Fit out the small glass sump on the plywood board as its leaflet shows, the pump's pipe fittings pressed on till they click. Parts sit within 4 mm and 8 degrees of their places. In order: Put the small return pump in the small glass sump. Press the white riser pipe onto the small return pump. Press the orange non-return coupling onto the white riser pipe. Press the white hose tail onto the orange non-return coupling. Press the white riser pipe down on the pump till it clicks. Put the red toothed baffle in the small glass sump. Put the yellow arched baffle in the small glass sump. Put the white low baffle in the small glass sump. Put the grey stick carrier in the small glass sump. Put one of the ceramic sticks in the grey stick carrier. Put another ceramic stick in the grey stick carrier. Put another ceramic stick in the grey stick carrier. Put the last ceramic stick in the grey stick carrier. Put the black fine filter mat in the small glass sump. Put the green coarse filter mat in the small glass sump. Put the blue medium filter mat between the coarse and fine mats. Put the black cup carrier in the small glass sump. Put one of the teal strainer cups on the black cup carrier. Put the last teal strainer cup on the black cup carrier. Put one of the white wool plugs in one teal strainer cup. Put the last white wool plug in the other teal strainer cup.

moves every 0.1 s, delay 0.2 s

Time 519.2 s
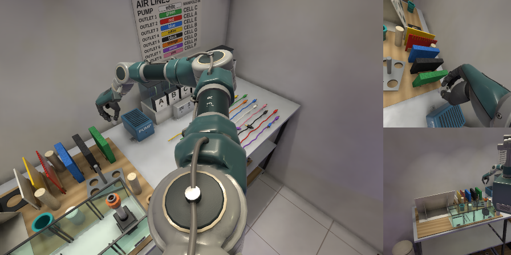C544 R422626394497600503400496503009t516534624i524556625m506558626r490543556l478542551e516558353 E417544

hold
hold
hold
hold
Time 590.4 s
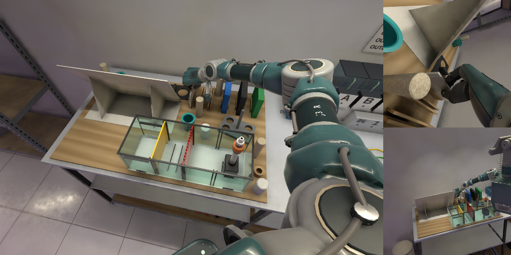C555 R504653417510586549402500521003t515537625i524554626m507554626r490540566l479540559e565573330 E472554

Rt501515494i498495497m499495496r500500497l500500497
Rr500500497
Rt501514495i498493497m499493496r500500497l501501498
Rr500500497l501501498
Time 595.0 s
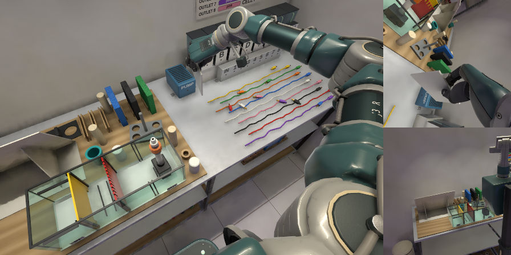C554 R507612399487588545404500473000t515539624i523554626m506554625r490542556l478542551e586559321 E472554

B503504462
B502503472
B501503483
B500501493
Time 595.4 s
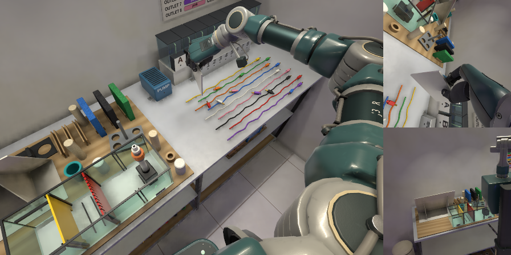C554 R507612399487588545404500473000t515539624i523554626m506554625r490542556l478542551e585559322 E472554

hold
hold
hold
hold
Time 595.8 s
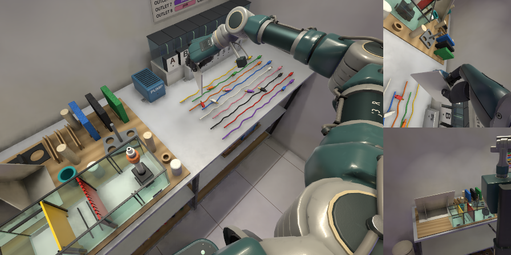C554 R507612399487588545404500473000t515539624i523554626m506554625r490542556l478542551e584559323 E472554

hold
R496497493t501513496i499492497r500501499l500500499
R492495486500499500500
R487493478500498500500
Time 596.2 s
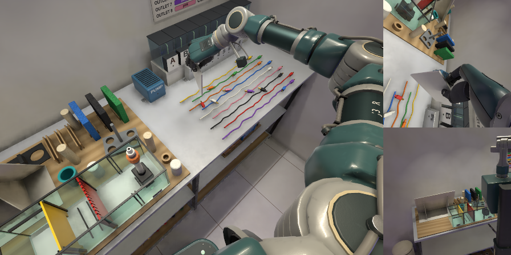C555 R507612399487588545404500473000t515539624i524554626m506554625r490542556l478542551e584559322 E472554

R483491471500497500500
R478488463500496500500
R475487458500496500500
R472486455499495500500
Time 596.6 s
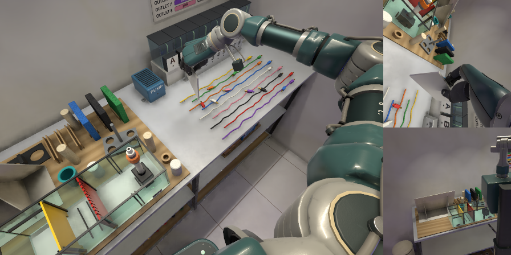C555 R500609388486588545405500469000t515538624i524553625m506554625r490543555l478542550e587558320 E472554

R472486454499494500500e501493500
R472486454499494500500e499492501
R473486454499494500500
R472486454499494500500
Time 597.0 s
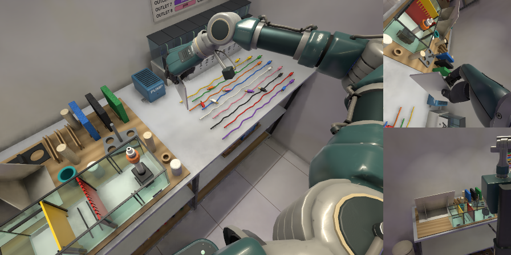C554 R488603369482589543408500462000t515538624i524553625m506554625r490543555l478542550e588555320 E472554

R472486454500493499500
R472485454500493499500
R473486455499493500500
R473486455499493500500e484492510
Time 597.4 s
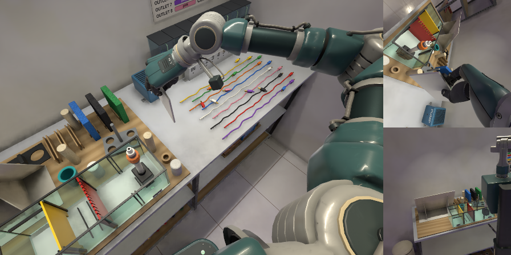C554 R476597350479589541412501453000t515538624i524553625m506554625r490543555l478542550e584553323 E472554

R472487454500493500500e482489511
R472489453500494500500
R472492454499494500500
R472497454499494500500
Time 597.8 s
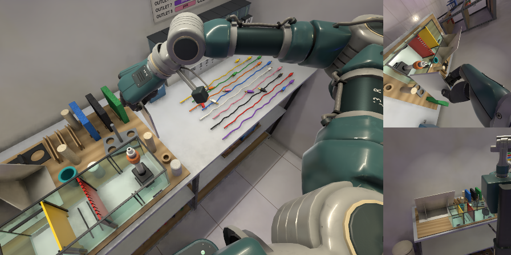C554 R465592332476589538416501445000t515538624i524553625m506554625r490543555l478542550e576549328 E472554

R472505455499494500500
R475518458500494500500
R479528464500495500500
R485535474500496500500e478514507
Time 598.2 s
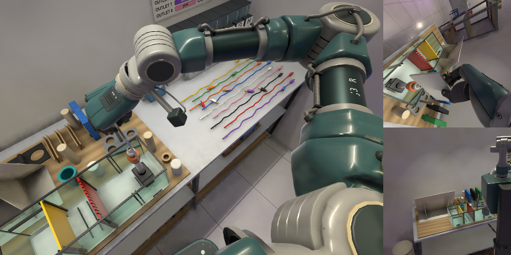C554 R453594314473590535421500438000t515538624i524553625m506554625r490543555l478542550e562549334 E472554

R491536484499496500500
R496532491
R499525496500498500500
R500517498
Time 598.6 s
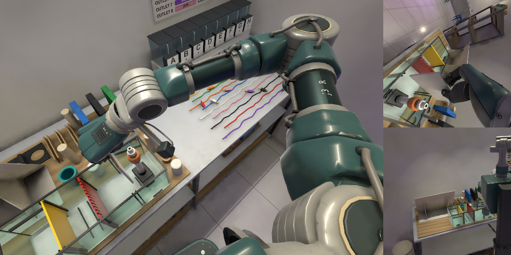C554 R449609306471590533425500434000t515538624i524553625m506554626r490543555l478542550e555556336 E472554

R499510498
R499505498
R499502499
hold
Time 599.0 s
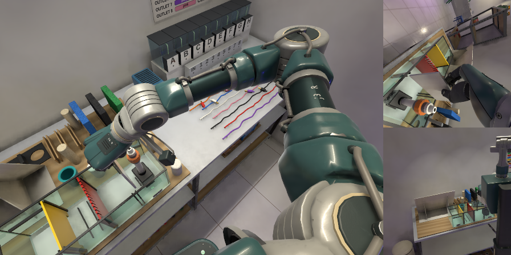C554 R449614306471590533425500433000t515538624i524553625m506554626r490543555l478542550e555559336 E472554

R500500498
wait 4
Rt502514495
R500500499
hold
hold
hold
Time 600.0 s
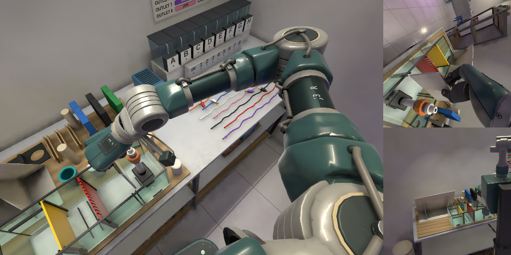C554 R449615306471590533425500433000t515538624i524553625m506554626r490543555l478542550e555559335 E472554

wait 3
R499500497500500501500
R498501496499501503500
R497501494498501504500
R498503495498500504500
R499504497499500502500
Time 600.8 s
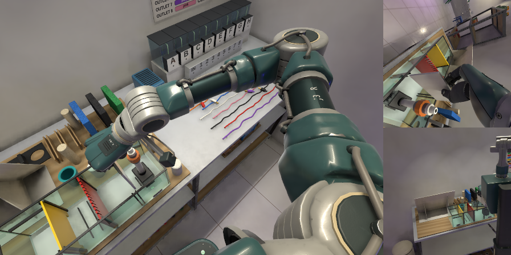C554 R448615305469589532425498434000t515538624i524553625m506554626r490543555l478542550e556561335 E472554

R499506499
R499506498i497492496
R499505499
R498503500
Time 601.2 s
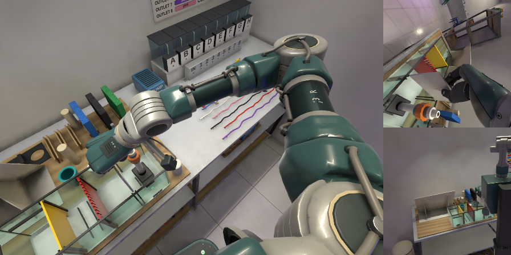C554 R448617305467589531425495434000t515538624i524553625m506554626r490543555l478542550e556563335 E472554

R497503501
R498504500
R500505498501500500500
R501505497501500501500
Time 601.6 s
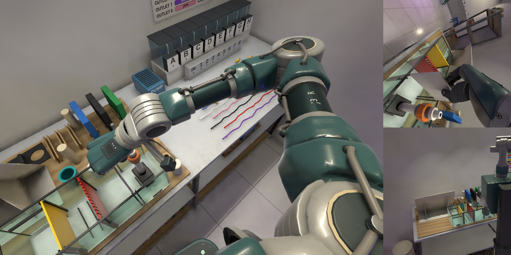C554 R447619305467589531425495434000t515538624i523553625m506554625r490543555l478542550e556564335 E472554

R501505497501500501500
R500504498
hold
hold
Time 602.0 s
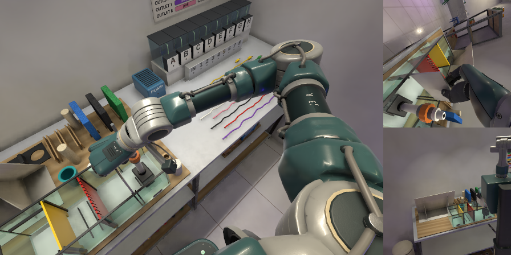C554 R448621305466588532425495434000t515538624i523553625m506554625r490543555l478542550e556566335 E472554

hold
hold
Ri499493497
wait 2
R501504498502500501500
R502509497503500503500
R503514495504500504500
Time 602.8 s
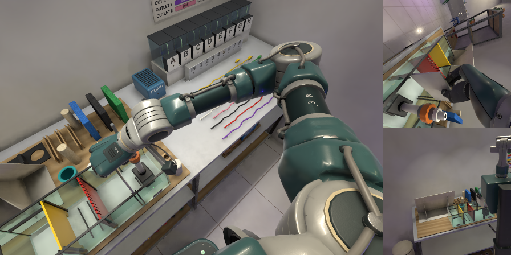C554 R448622305466588532425495434000t515539624i524554625m506554626r490543555l478542550e556567334 E472554

R503518494505500504500
R502524495
R500528498
R499534499e499518495
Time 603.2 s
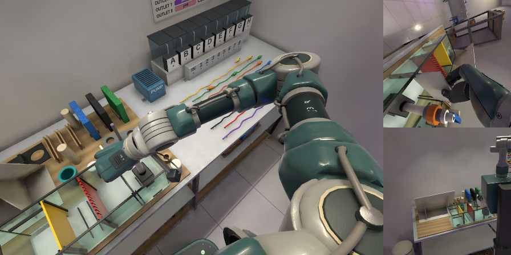C554 R449629304461584537425495433000t515539624i524554625m506554626r490543555l478542550e559575332 E472554

R499537498e499520494
R500533498e500518494
R500526498e500514495
R499518498501500501500e500510496
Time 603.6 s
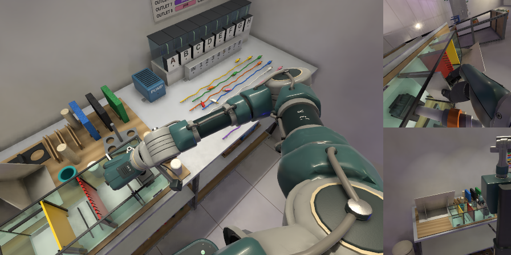C554 R449643304462584537425495433000t515539624i524553625m506554626r490543555l478542550e558583330 E472554

R499513499
R500509499
R500506498
hold
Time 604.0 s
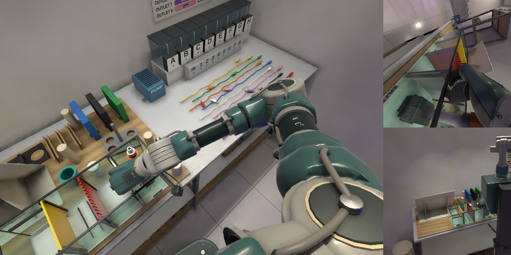C554 R449651304461584538426495433000t515539624i524553625m506554626r490543555l478542550e558586328 E472554

R499500499
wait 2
Rt502510496i499495498m500494497
Rt501504499i500498500m500498499
Rt500499500i500501500m500501500
Rt500499500i500501500
Rt500498500i500502500m500502500
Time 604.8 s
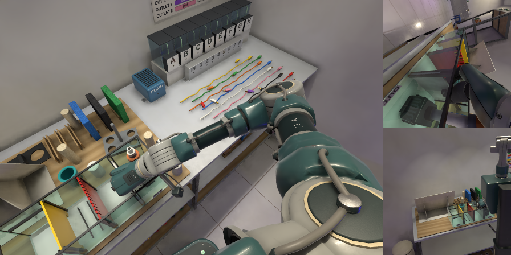C554 R449652304461584538426495433003t515537624i524555625m507555626r490543555l478542550e558587328 E472554

Rt500498500i500502500m500502500
Rt500495500i500505500m500506500r500499502l500499501
Rt500496500i500505500r500497503l501497503
Ri500504500r500499505l500499504
Rr500499504l501499503
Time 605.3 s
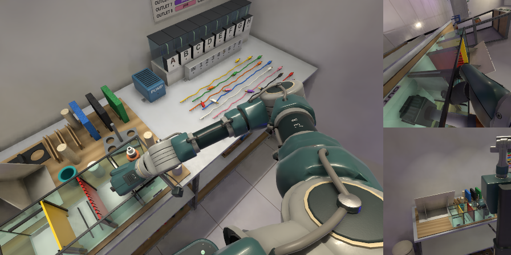C554 R449652304461584538426495433011t515533624i524558625m507560626r490542556l478541551e558587328 E472554

Ri500501500r500500506l501500505
hold
Rr500500504l500500503
Rl500500502
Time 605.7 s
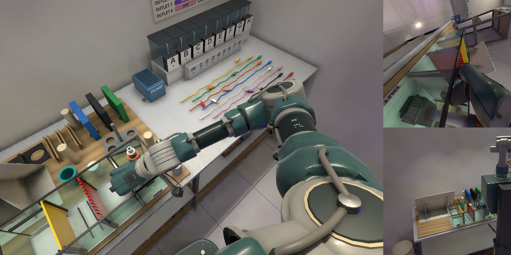C554 R449652304461584538426495433015t515532624i524561625m507562626r490540564l479539557e558587328 E472554

hold
R500498499
R500490499
R500480498
R499470498
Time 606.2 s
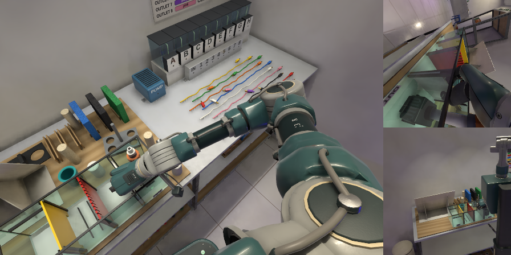C554 R449651304461584538426495433015t515532624i524561625m507562626r490540566l479539559e558587328 E472554

R499462499t500498500i500503500m500503499
R500454499t500495500i500506500m500506499
R499451500499500499500t500495500m500505500
R496451506498501497500
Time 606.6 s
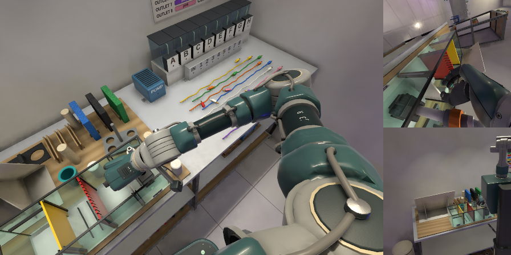C554 R449635304461584538425495434020t515530624i524564625m507565625r490540566l479539559e559577331 E472554

R492456515496501495500
R486471529494502492500
R481486541491503491500
R479496548490504490500
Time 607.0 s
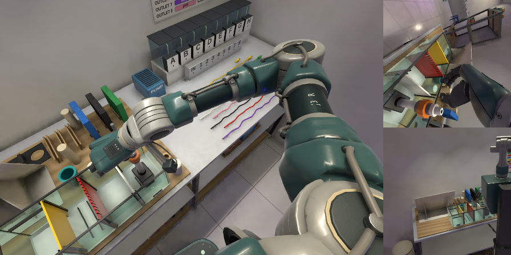C554 R446618311467588534424497435026t515527624i524567625m507567625r490540566l479539559e555561336 E472554

R478501548489503490500
R478504547489503490500
R478506547488503490500
R479509547489504490500e459511500
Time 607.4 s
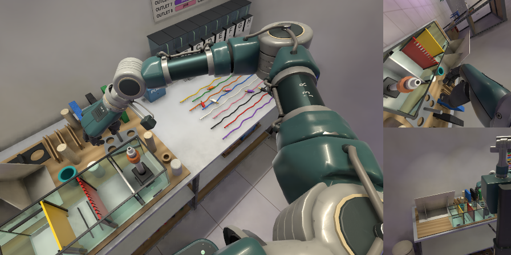C554 R437618331482596521421498439026t515526624i524567625m507567625r490540566l479539559e544559337 E472554

R480512545490504491500e454510498
R483518537492503492500
R488523528493502494500
R493525516496502496500
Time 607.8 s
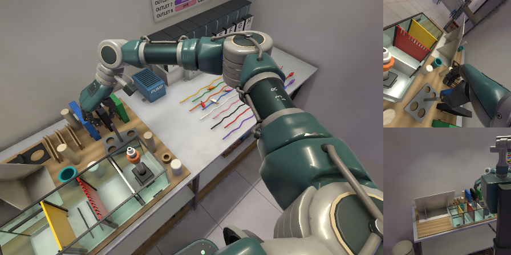C555 R430623349496600505418499443026t515526624i524567625m507567625r490540566l479539559e526564336 E472554

R497523507498501498500
R499516501
R500510500500501499500
R500505499
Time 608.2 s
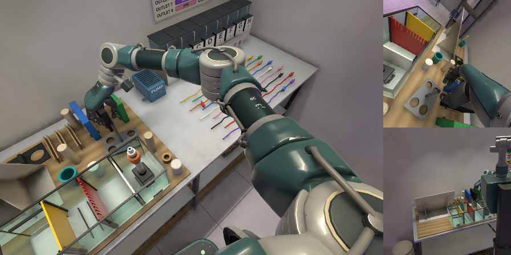C555 R429633354500600500417500444026t515526624i524567625m507567625r490540566l479539559e518570333 E472554

hold
hold
R500500498
hold
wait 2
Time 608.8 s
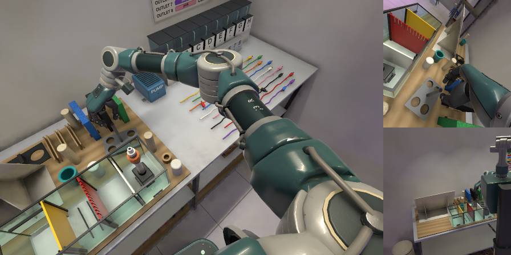C554 R429634354500600500417500444026t515526624i524567625m507567625r490540566l479539559e517570333 E472554

R501506498
R502512497501499501500
R501515497
R500514498e496506497
R499511499
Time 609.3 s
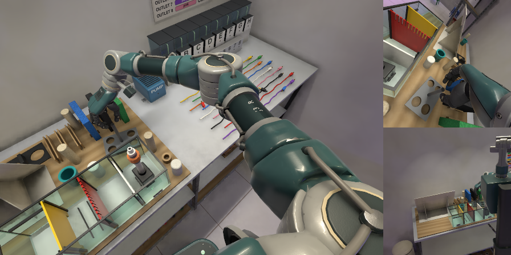C554 R429639353500600501417500444026t515526624i524567625m507567625r490540566l479539559e518573333 E472554

R500508499
hold
hold
R500499498
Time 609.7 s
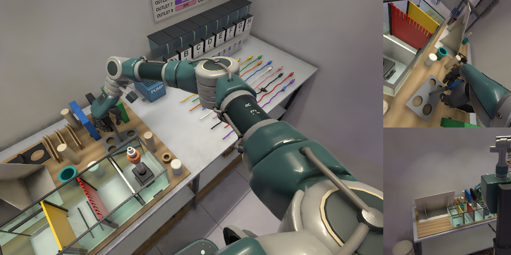C554 R429642353500600501417500444026t515526624i524567625m507567625r490540566l479539559e517574332 E472554

Rt500506500i500496500m500495500
hold
Ri500495500m500494500
Rt500504500i500495500m500494500
Rt500504500i500495500m500494500
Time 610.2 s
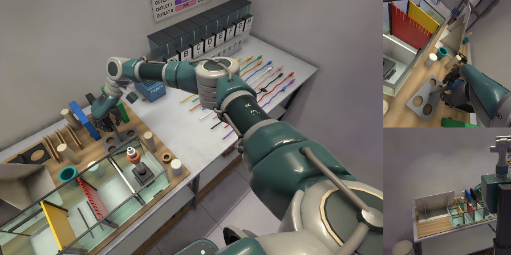C554 R429642353500600501417500444017t515531624i524564625m507563625r490540566l479539559e517574332 E472554

Rt500504500i500495500m500494500
Rt500505500i500495500m500494500
Rt500499500i500495500m500499499
Ri500494500
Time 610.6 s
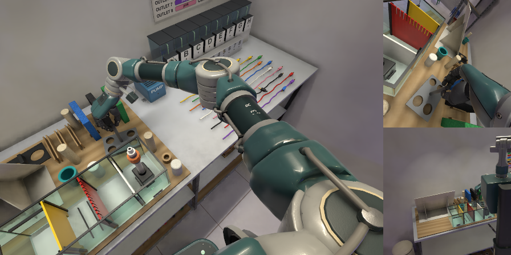C554 R429642353500600501417500444008t515535625i524558625m507556626r490540566l479539559e517574332 E472554

Rt500507498i499498499m499495498
Rt501514496i498497498m499493498r500500498l500500498
Rt501517495i498497498m499493498r500500497l501500497
Rt501515495i499495498
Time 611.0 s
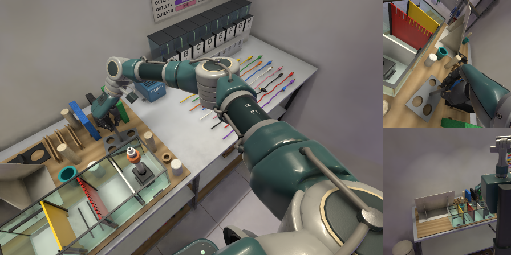C554 R429642353500600501417500444006t515534625i524555626m506555625r490540566l479539559e517574332 E472554

Rm500493497r500500497l501501497
Rt501513496r500500497
Rl500500498
Rr499500497l500500498
